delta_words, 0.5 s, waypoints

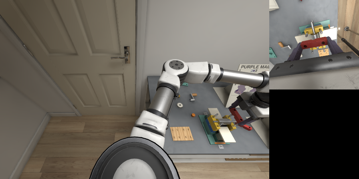R 506 492 245, 0 100 1, 0 1 -100, 75. Base. Head 0 50. Camera 671, 0 77 64, 100 0 0

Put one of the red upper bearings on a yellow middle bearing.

R right 5 down 1 near 3 tipaway 0 close 10
